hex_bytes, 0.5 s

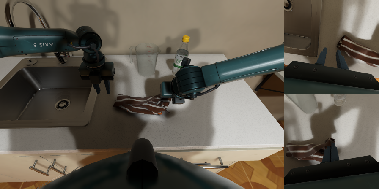R 117 399 356, 0 85 53, 100 0 0, 2. L -156 391 376, -1 100 0, 100 1 -1, 30. Base. Head 0 48. Camera 1403, 0 74 67, 100 0 0

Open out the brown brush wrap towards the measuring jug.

8497E57F18017C6800F857C78037FE801873871B9F800800800800800
